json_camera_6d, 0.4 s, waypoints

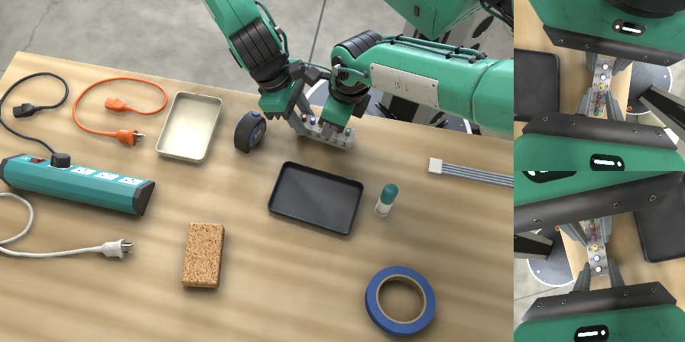R 94 -98 1018, 46 56 69, -38 82 -42, 31. L 142 -90 990, -10 41 91, 38 -82 42, 26. Camera 887, -3 -46 -89
{"right": {"position": [0.094, -0.098, 1.018], "rotation": [0.801, 0.066, -0.595, -0.379, 0.825, -0.419], "gripper": 0.031}, "left": {"position": [0.142, -0.090, 0.990], "rotation": [-0.919, -0.387, 0.079, 0.383, -0.824, 0.416], "gripper": 0.026}}

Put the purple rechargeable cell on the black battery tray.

{"right": {"position": [0.094, -0.098, 1.019], "rotation": [0.802, 0.067, -0.594, -0.380, 0.824, -0.420], "gripper": 0.000}, "left": {"position": [0.142, -0.090, 0.991], "rotation": [-0.915, -0.394, 0.082, 0.391, -0.822, 0.414], "gripper": 0.000}}
